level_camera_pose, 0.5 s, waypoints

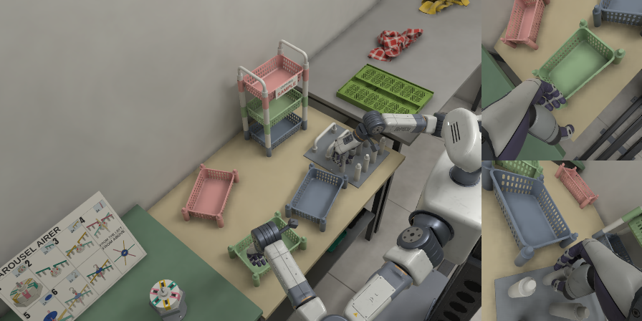R 286 1445 1164, 0 100 0, -100 0 -9, 16, tips 15 30 125, 24 59 126, 6 62 125, -10 40 65, -22 39 59. L -27 1362 682, 21 91 -35, 48 -41 -78, 42, tips 15 -19 124, 21 -75 125, 4 -75 125, -12 -76 122, -27 -78 109. Base. Camera 1508, -7 77 64, 100 9 0
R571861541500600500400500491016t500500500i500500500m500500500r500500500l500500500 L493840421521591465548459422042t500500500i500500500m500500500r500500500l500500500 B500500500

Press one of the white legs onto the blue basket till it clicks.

R567849538500600500400500491000t501511497i499496498m500494498r500500494l501500496
